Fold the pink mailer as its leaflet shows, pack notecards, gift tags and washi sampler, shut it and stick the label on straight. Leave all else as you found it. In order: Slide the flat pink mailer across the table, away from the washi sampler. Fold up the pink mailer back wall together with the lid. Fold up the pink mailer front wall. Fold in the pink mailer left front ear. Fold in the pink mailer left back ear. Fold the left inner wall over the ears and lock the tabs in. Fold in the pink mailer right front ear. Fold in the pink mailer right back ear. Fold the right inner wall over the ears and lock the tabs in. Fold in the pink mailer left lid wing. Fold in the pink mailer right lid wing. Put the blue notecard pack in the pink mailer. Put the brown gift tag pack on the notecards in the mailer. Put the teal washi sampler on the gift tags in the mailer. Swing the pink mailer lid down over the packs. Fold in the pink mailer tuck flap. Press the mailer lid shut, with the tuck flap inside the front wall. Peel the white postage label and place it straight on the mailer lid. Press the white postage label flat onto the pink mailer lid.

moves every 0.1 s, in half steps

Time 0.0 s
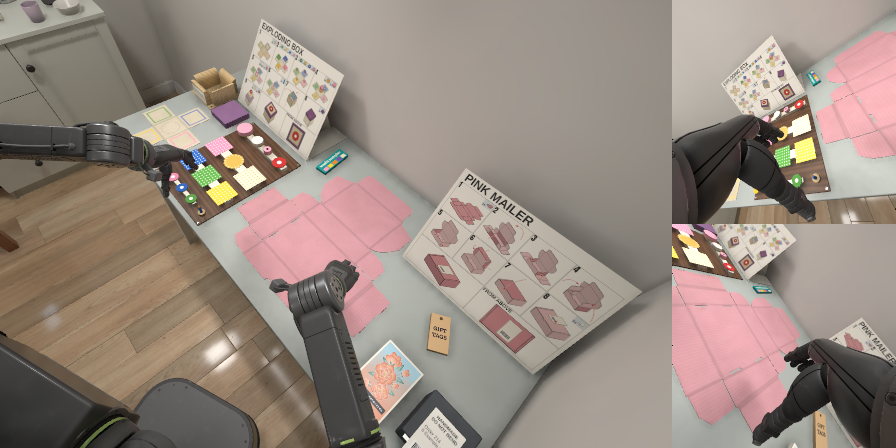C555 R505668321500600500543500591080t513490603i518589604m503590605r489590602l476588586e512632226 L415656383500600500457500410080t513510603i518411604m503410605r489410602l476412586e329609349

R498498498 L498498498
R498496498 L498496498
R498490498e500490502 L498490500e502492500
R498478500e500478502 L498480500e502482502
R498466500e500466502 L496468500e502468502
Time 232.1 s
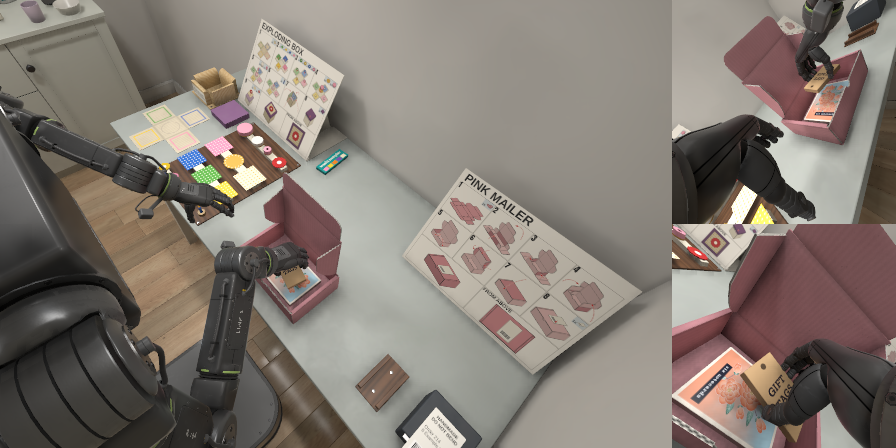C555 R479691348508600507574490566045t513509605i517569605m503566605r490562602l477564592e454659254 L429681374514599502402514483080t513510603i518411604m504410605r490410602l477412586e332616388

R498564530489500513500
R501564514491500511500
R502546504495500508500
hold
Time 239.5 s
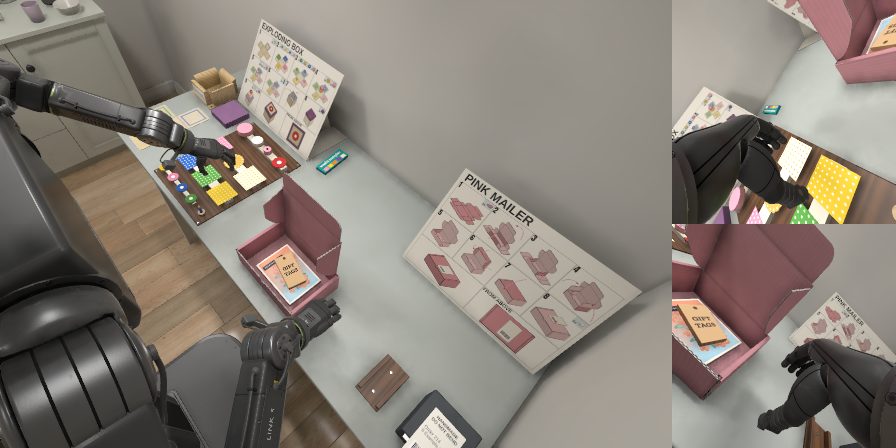C555 R497685308511599513563483576064t513501604i517577605m503577605r489578602l476579590e473637210 L425682418503599511405506470060t513496604i518424605m504424605r490424602l477423591e335606396

R506482464496452502500 L495502584506492506500
R498482472496452502500 L493502576506492506500
R493482478496452502500 L495500552
R493484482498456502500
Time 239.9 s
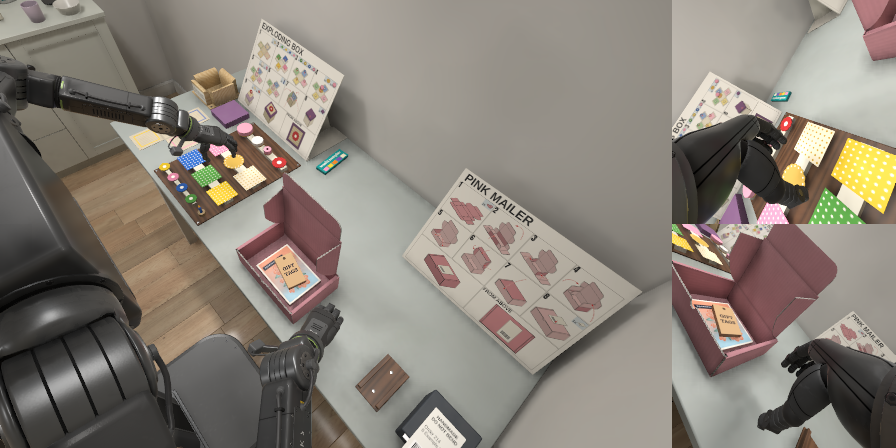C555 R498682303506599513539486591064t513501604i517577605m503577605r489578602l476579590e487621204 L424683431499599514406503466060t513496604i518424605m504424605r490424602l477423591e338607398

R495488486
R497494490500486502500
hold
R498500498
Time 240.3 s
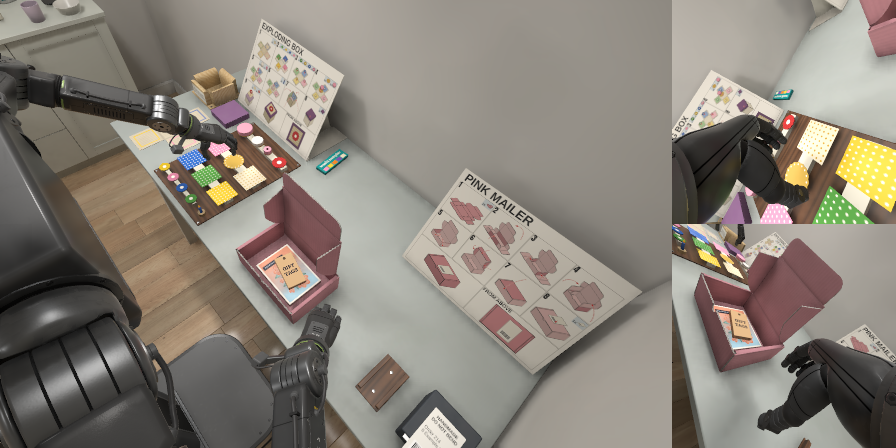C555 R497681301504599513528486595064t513501604i517577605m503577605r489578602l476579590e492614203 L423683431498599514406503466060t513496604i518424605m504424605r490424602l477423591e338607398

hold
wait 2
R498500500
R496500500 L500498496
hold
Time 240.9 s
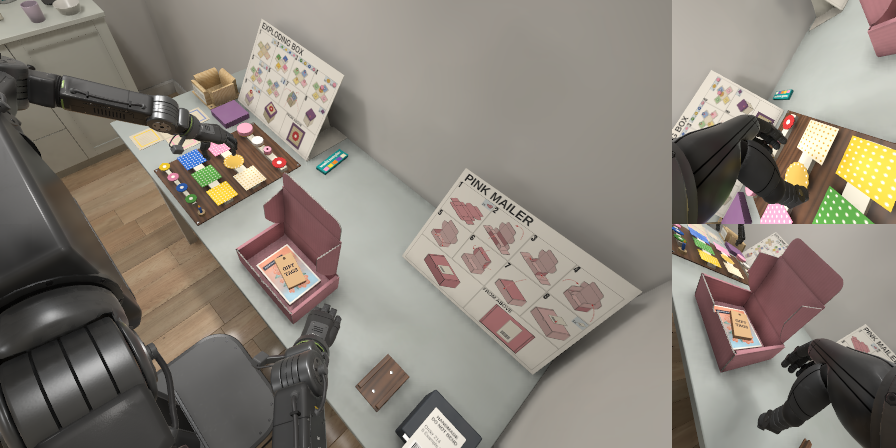C555 R497681302504599513528486595064t513501604i517577605m503577605r489578602l476579590e492614204 L423683431498599514406503466060t513496604i518424605m504424605r490424602l477423591e338607398

hold
hold
B500501498
B500505491
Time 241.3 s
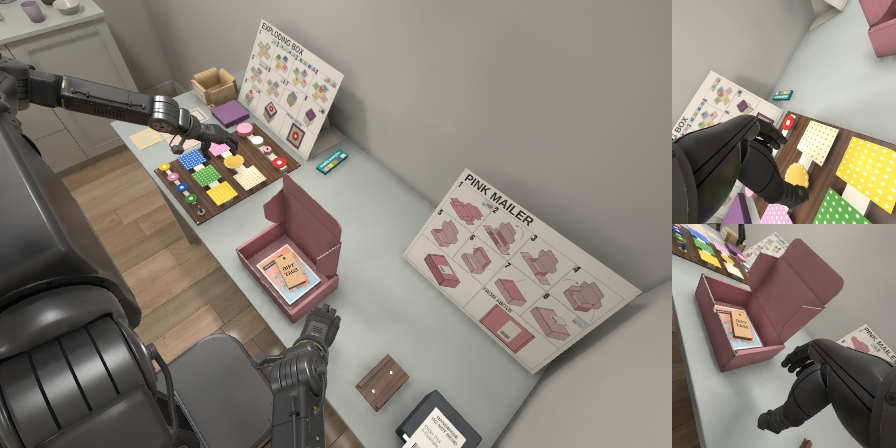C555 R497681301504599513528486595064t513501604i517577605m503577605r489578602l476579590e492614203 L424682431499599514406503466060t513496604i518424605m504424605r490424602l477423591e338607398

B499511479
B499519465
L496500502 B499526452
B499532441
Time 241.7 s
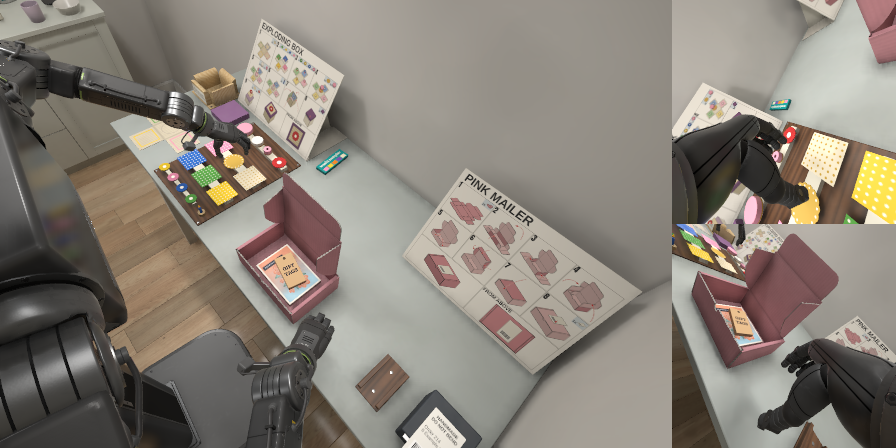C555 R492681297505599513538486591064t513501604i517577605m503577605r489578602l476579590e479614200 L434682434500599514403503477060t513496604i518424605m504424605r490424602l477423591e344607408

B499536432
B500539426
B500541422
R500500500 B500542421
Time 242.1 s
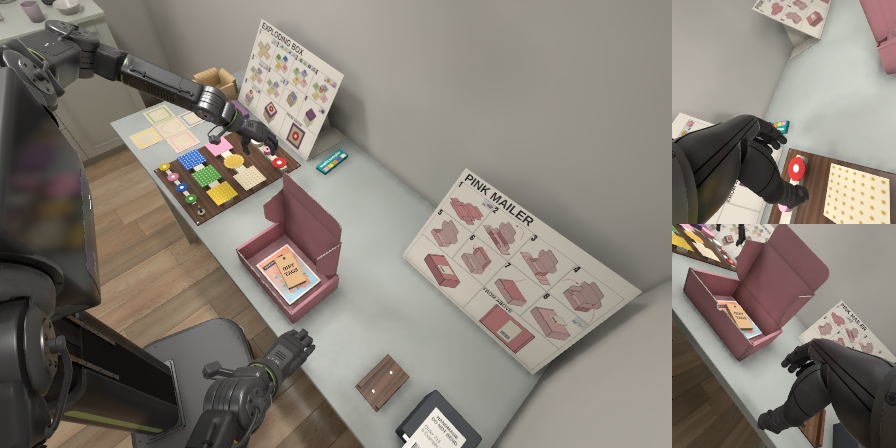C555 R482681289508599511557486581064t513501604i517577605m503577605r489578602l476579590e450614198 L455682435503599514400503498060t513496604i518424605m504424605r490424602l477423591e360607429

B499541423
B499539427
B499535434
B500531443
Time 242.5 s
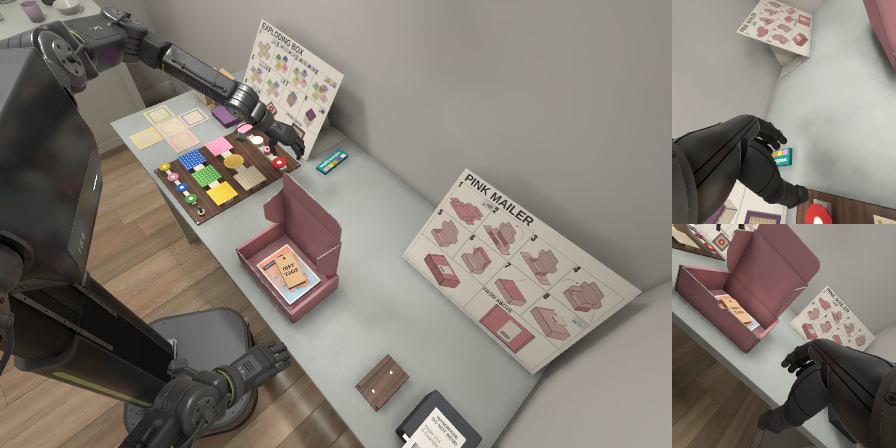C555 R471681285510599509572486568064t513501604i517577605m503577605r489578602l476579590e420614202 L473683433506599513402504519060t513496604i518424605m504424605r490424602l477423591e381607447

B500524455
B499517468
B499510482
hold
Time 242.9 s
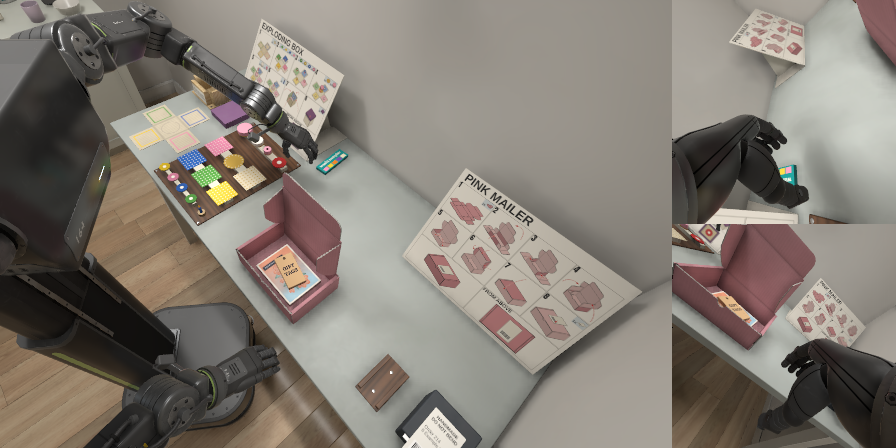C555 R466681284511599508578486562064t513501604i517577605m503577605r489578602l476579590e406614206 L481683432507599512404503527060t513496604i518424605m504424605r490424602l477423591e392607453

hold
hold
hold
hold
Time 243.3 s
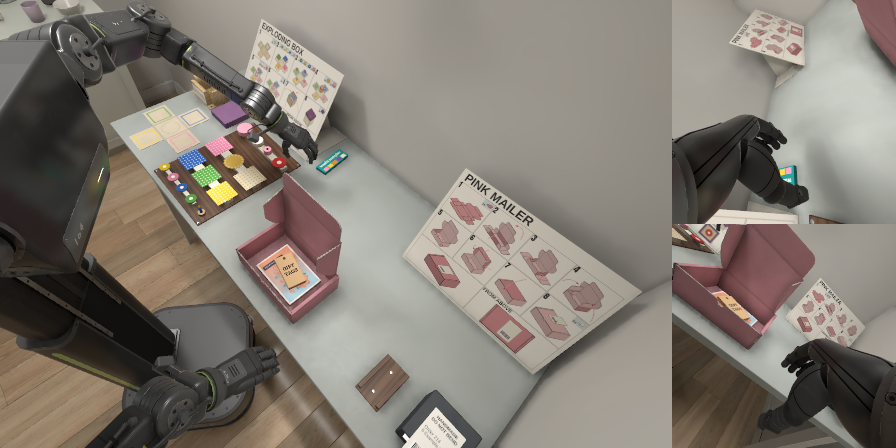C555 R466681283511599509577486562064t513501604i517577605m503577605r489578602l476579590e406614206 L481682431507599513404503526060t513496604i518424605m504424605r490424602l477423591e392607453

hold
L535518516506512500500
L570538531512524501500
L595554550514530499500
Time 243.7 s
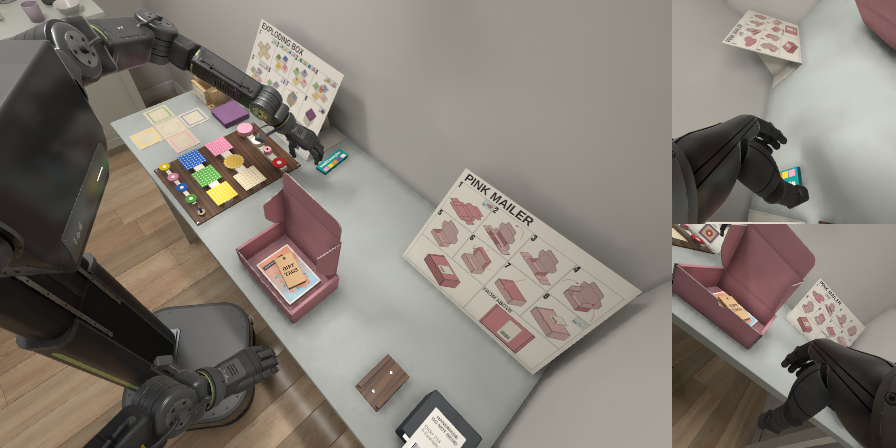C555 R466681283511599509577486562064t513501604i517577605m503577605r489578602l476579590e406614206 L488686435507599515406502534060t513496604i518424605m504424605r490424602l477423591e396610452

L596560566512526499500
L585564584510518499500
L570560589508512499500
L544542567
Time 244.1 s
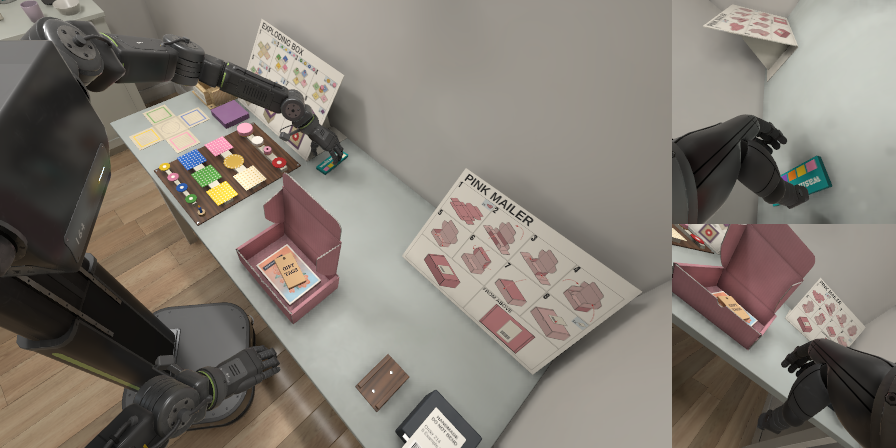C555 R466681283511599509577486562064t513501604i517577605m503577605r489578602l476579590e406614206 L502697448509598519410500544060t513496604i518424605m504424605r490424602l477423591e410619445

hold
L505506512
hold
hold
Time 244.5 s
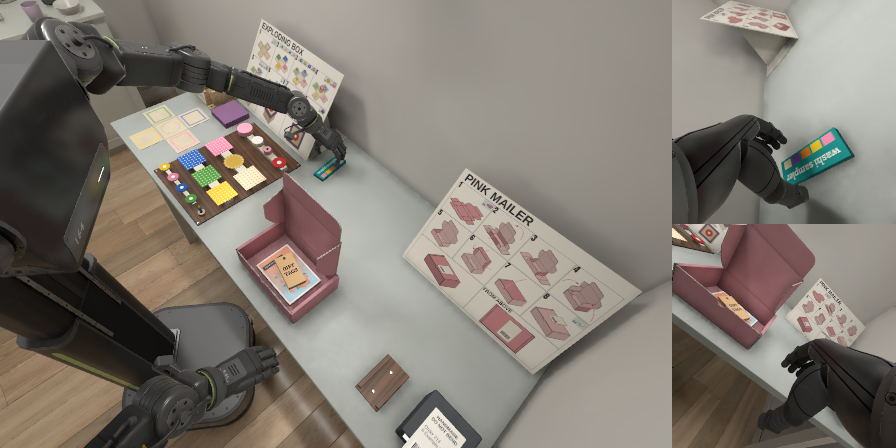C555 R466681283511599509577486562064t513501604i517577605m503577605r489578602l476579590e406614206 L503699451510597520410500544060t513496604i518424605m504424605r490424602l477423591e414622442

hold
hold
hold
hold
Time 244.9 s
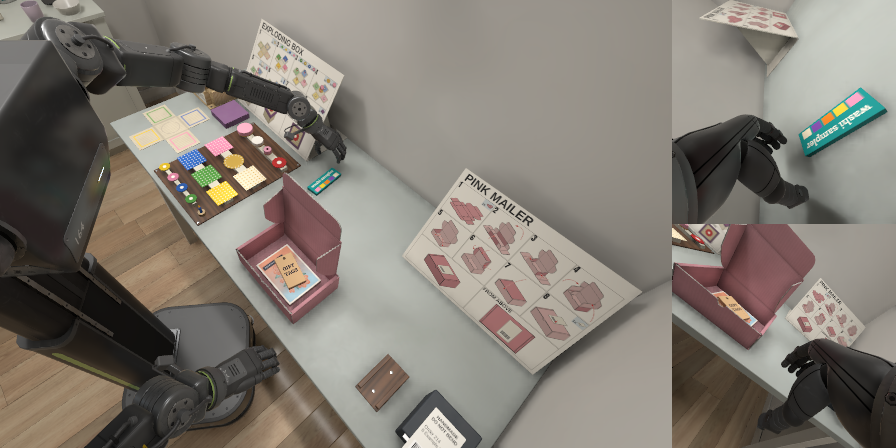C555 R466681283511599509577486562064t513501604i517577605m503577605r489578602l476579590e406614206 L503699451510597520410500544060t513496604i518424605m504424605r490424602l477423591e415622441

hold
L495500480492512503500t500504500i500496500m500497500r500496500l500497499
L493504459486522507500
L491520449484526507500i500497500
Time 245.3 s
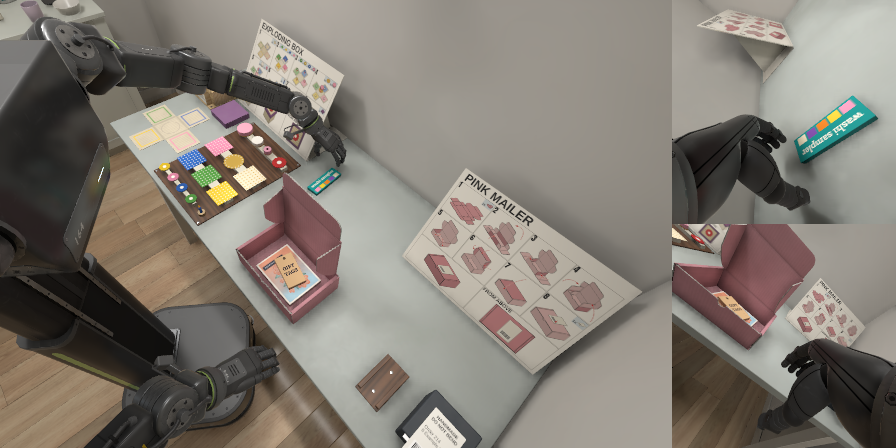C555 R466681283511599509577486562064t513501604i517577605m503577605r489578602l476579590e406614206 L503699447509598515414500551065t513499604i518421605m504421605r490421602l477420590e415623441

L491536455488522507500
L494550472
L497554486
L498540496
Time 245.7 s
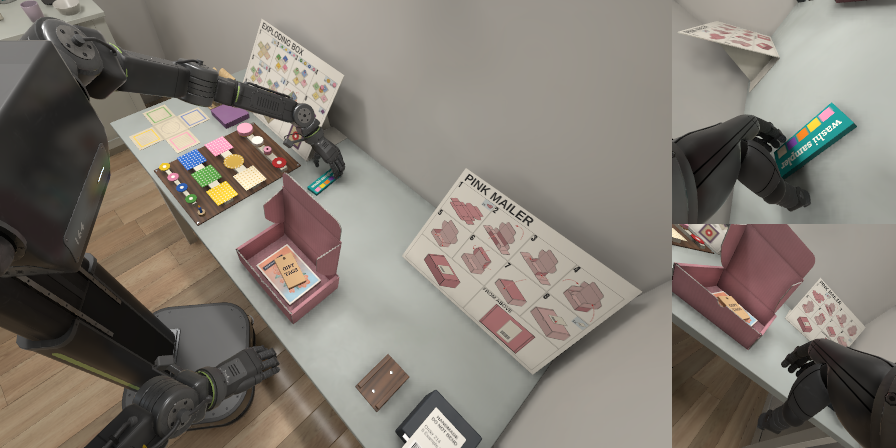C555 R466681283511599509577486562064t513501604i517577605m503577605r489578602l476579590e406614206 L502707442507599510418500557067t513500604i518420605m504421605r490420602l477420590e419628435

hold
hold
Lm500499502
L496510502500500502500
